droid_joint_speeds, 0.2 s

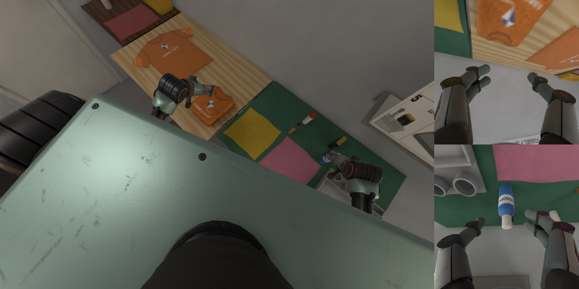R joints -12 32 103 15 -62 -59, 476 -427 135, 50 -18 -85, 34 94 0, 67, tips 0 -45 146, 12 39 147, -12 39 147. L joints -14 18 131 10 -71 -78, 484 278 275, 71 0 -71, 0 100 0, 64, tips 0 45 146, 12 -36 147, -12 -36 147. Torso joints 885. Base. Camera 98 22 817, 28 14 -95, 43 -90 0

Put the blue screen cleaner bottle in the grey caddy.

[-0.01, 0.01, 0.01, 0.00, 0.01, 0.01, 0.50, 0.000, -0.023, 0.000, 0.000, -0.006, 0.000, 0.000, -0.006, 0.000, 0.00, 0.00, 0.00, 0.00, 0.00, 0.00, 0.57, 0.000, -0.027, 0.000, 0.000, 0.016, 0.000, 0.000, 0.016, 0.000, 0.000, 0.000, 0.000, 0.00]
